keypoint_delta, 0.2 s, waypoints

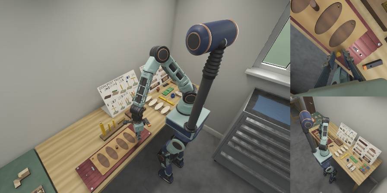R -52 878 573, -1 100 1, -31 -1 95, 30. Base. Camera 942, 0 65 76, 100 0 0

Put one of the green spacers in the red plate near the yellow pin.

R502476512505500486497499515 B500500500
